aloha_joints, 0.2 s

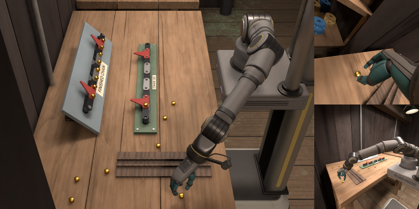R joints -88 69 -43 55 22 36 34, 349 562 36, 0 0 -100, 87 50 0, 15, tips 12 20 105, 13 59 105, 5 36 62. Torso joints 580. Base. Camera 425 1235 984, 0 -74 -67, -100 0 0
[-1.533, 1.202, -0.752, 0.968, 0.378, 0.627, 0.599, 0.19, 0.012, 0.020, 0.105, 0.013, 0.059, 0.105, 0.005, 0.036, 0.062, 0.580, 0.000, 0.000, 0.000]

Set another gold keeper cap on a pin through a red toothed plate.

[-1.533, 1.238, -0.747, 0.971, 0.380, 0.585, 0.616, 0.17, 0.013, 0.022, 0.105, 0.013, 0.059, 0.106, 0.005, 0.036, 0.062, 0.580, 0.000, 0.000, 0.000]
